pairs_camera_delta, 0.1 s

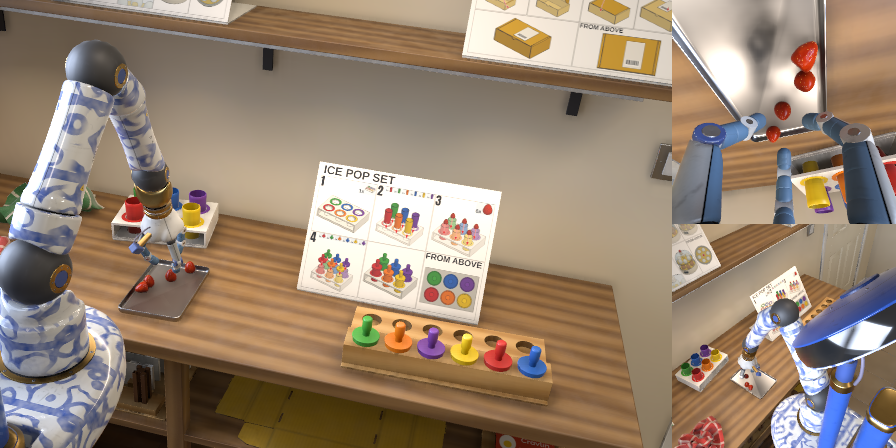R -378 79 1652, 0 72 69, -56 -58 59, 48, tips 0 -32 147, 28 16 147, -28 16 147. Base. Camera 957, 8 -87 -48

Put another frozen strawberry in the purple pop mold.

position x=-2 y=+15 z=+10 rotation rx=+0.0 ry=+0.4 rz=+0.2 grip=-10 thumb thumb_x=+0 thumb_y=+5 thumb_z=+0 index index_x=-5 index_y=-3 index_z=+0 middle middle_x=+4 middle_y=-3 middle_z=+0 | base forward=+0 left=+0 turn_left=+0.0
